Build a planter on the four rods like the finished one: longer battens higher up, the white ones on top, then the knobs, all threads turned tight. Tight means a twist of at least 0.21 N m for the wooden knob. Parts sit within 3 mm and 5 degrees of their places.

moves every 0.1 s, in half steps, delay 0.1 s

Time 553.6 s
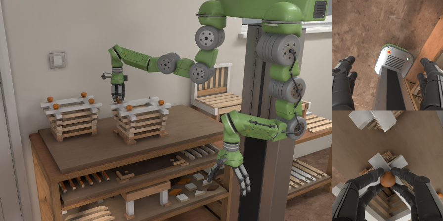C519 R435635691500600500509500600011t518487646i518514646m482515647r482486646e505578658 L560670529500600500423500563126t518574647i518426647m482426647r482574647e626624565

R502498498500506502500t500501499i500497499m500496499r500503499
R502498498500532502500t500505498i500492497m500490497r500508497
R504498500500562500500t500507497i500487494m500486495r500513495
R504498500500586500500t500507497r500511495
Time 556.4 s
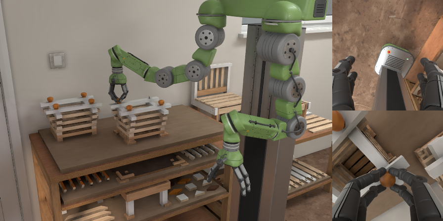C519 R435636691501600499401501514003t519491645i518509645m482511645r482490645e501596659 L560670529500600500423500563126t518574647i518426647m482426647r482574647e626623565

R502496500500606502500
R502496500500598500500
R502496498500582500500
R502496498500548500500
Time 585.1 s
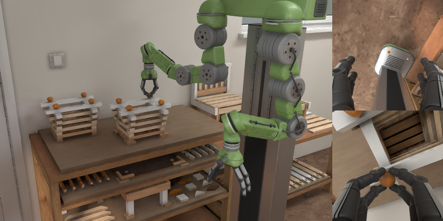C519 R476635715500600500401500485005t519490646i518510645m482510645r482491646e527594661 L560670529500600500423500563126t518574647i518426647m482426647r482574647e626623565

R500498498500606500500i502485494m502486494r502516493e502500500
R500498498500606502500i502485493m502486494r502516492e502500500
R500498498500606502500i502485493m502486494r502516492
R500498498500608500500i502485493m502486494r502517492e500502500 Le500502500
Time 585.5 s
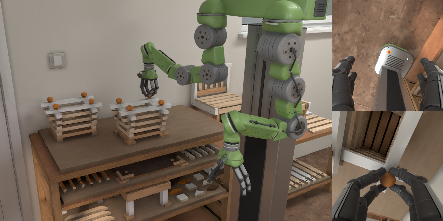C519 R476635715500600500426500567005t519490646i518510646m482510645r482491646e527594661 L560670529500600500423500563126t518574647i518426647m482426647r482574647e626623565

R500498498500606500500i502485493m502486494r502516493
R500498498500604500500i502485493m502486494r502516493
R500498498500596500500i502485493m502486494r502516493
R500498498500580500500i502485493m502486493r502516492
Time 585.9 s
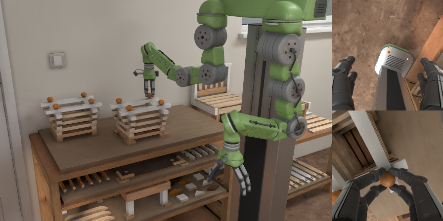C519 R476635715500600500495500600005t519490646i518510646m482510645r482491646e526596661 L560670529500600500423500563126t518574647i518426647m482426647r482574647e626623565

R500498498502548502500i502485493m502486494r502516493
Ri502485493m502486494r502516493
R500498498500502500500i502485493m502486494r502516493
Ri502485492m502486493r502516492
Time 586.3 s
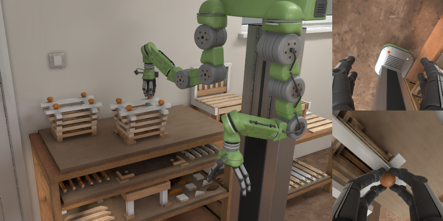C519 R476635715499600500525500597005t519490645i518510646m482510646r482491646e526599662 L560670529500600500423500563126t518574647i518426647m482426647r482574647e626623565

Ri502485492m502486493r502516492
Rt499508497i502489495m502489495r502512494
Rt500503499i501496499m501496499r501504499
R500498498500498500500t500499500i500500501m500501500r500499500
Rt500499500i500501500m500501500r500499500
R500498498500492500500t500498500i500501500m500502500r500498500
R500498498500464500500t500497500i500502499m500502500r500498500e504488496 Le500502500
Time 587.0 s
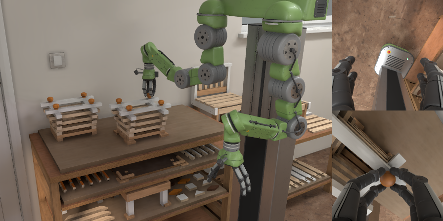C519 R476635714500600500524500597008t519488646i518512647m482512646r482489646e526598662 L560670529500600500423500563126t518574647i518426647m482426647r482574647e626623565

R500500498500434500500t500494500i500505500m500505500r500493500
R502498498500410500500t500494500i500506499m500506500r500493499
R502498500500394502500i500506500m500506500r500493499
R502500500500390500500i500503500m500503500r500497500
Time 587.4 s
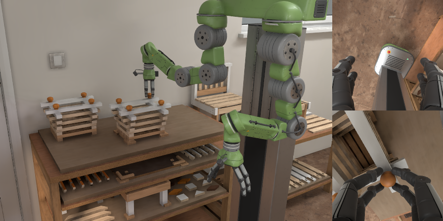C519 R476634714500600500481500598018t519483646i518517646m482517646r482483646e526595661 L560670529500600500423500563126t518574647i518426647m482426647r482574647e626623565

R502498500500390500500i500501501m500501501e504474496 Le500502500
R502498498500390500500t499500501m500499501r500501501
R502498498500390500500
R502498498500390500500m500499500
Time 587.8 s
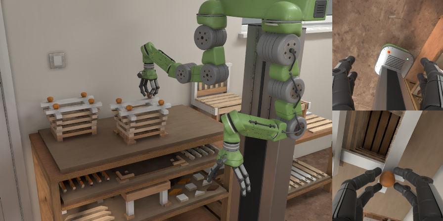C519 R476635714500600499420500561023t519481646i518520646m482520647r482480646e527591660 L560670529500600500423500563126t518574647i518426647m482426647r482574647e626623565

R502498498500388500500
R502498498500388500500e500492500
R502498500500390500500e500500500
R502498500500390500500e500502500
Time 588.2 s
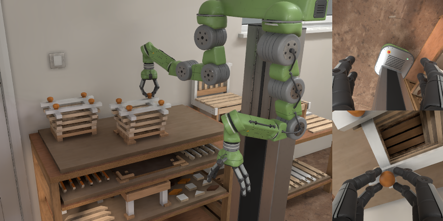C519 R476635714500600500404500472022t518481647i518519647m482519647r482481647e528588660 L560670529500600500423500563126t518574647i518426647m482426647r482574647e626623565

R502498498500390500500e500502500
R502498498500390500500
R502498498500388500500e500498500
R502498498500388500500e498504502
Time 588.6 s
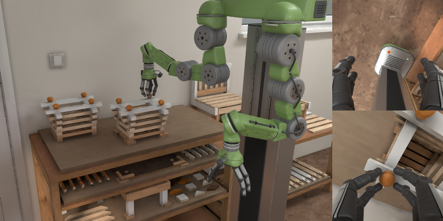C519 R476635714501600500455500411022t518481647i518519647m482519647r482481647e528588660 L560670529500600500423500563126t518574647i518426647m482426647r482574647e626624565

R500498498500390500500e498506502
R502498500500390500500 Le502494500
R502498500500388500500e502498500
R502498498500388500500e500506500
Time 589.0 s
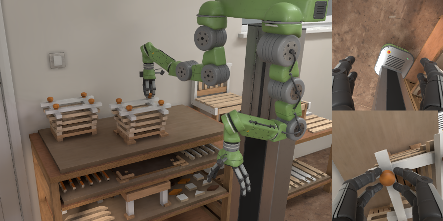C519 R476634714501600500536500407022t518481647i518519647m482519647r482481647e528587660 L560670529500600500423500563126t518574647i518426647m482426647r482574647e626624565

R502500498500388500500e500506500
R502498498500390500500e500500500
R502498498500390500500e502500500
R502498498500388502500e502500500
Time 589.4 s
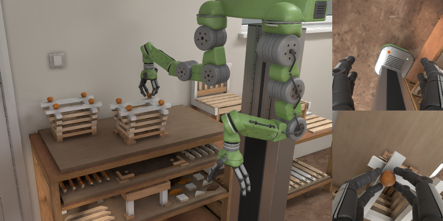C519 R476635714500600500593500464022t518481647i518519647m482519647r482481647e528588660 L560670529500600500423500563126t518574647i518426647m482426647r482574647e626624565

R502498500500388500500e500502500
R502498500500390500500e500504502
R502498498500392500500
R502498498500400500500e502492500
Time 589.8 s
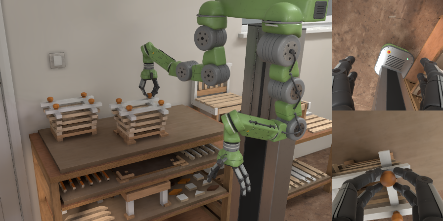C519 R476634714500600500590500544022t518481647i518519647m482519647r482481647e528588660 L560670529500600500423500563126t518574647i518426647m482426647r482574647e626624565

R502500498500416500500e500500502 Le500498500
R502500500500450500500
R502498500
hold
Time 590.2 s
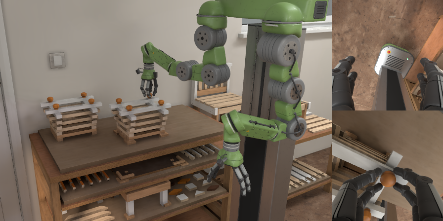C519 R476635714500600500550500587022t518481647i518519647m482519647r482481647e528588660 L560670529500600500423500563126t518574647i518426647m482426647r482574647e626624565

hold
Rt500504500i500497500m500497500r500503500
Rt500506500i500495500m500494500r500505500
Ri500495500r500505500
R502498498500502500500t500506500i500494500m500494500r500505500
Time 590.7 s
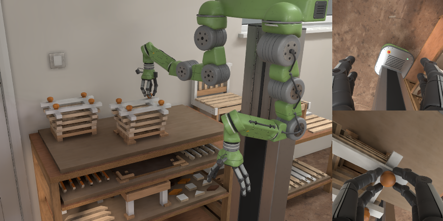C519 R476635715500600500549500587019t518483647i518518647m482518647r482482647e528588660 L560670529500600500423500563126t518574647i518426647m482426647r482574647e626624565

Rt500501500i500494500m500499500r500506500
Rt500502499i500498499m500496499r500502499
R502498498500502500500t500507497i500492496m500489496r500508496
R502498498500508500500t500512495i500486493m500482492r500515493
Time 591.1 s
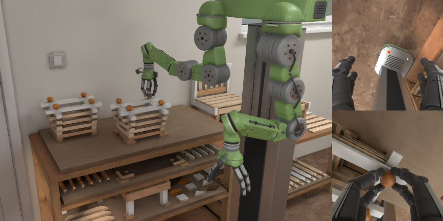C519 R476634714500600500550500587011t518487647i518514648m482515648r482486648e528588660 L560670529500600500423500563126t518574647i518426647m482426647r482574647e626624565

R502498498500532502500t500514494i500482492m500479491r500518492
R502498498500562502500m500481491
R502496498500588500500t500506497i500489496m500487495r500512495
R502496498500604500500m500488495
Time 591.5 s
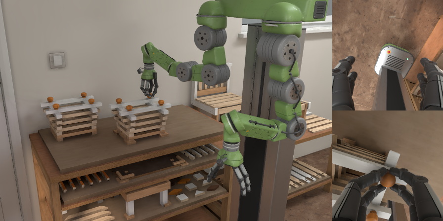C519 R476635715499600500569500572003t519492645i518511646m482511646r482489646e528589660 L560670529500600500423500563126t518574647i518426647m482426647r482574647e626624565

R502496498500608500500t499507497i500487495m500487494r500514494
R502496498500610500500t499508496i500485493m500484493r500515493
R502498498500610500500t499509495i500483492m500483492r500517492
R500498498500610500500e498504502
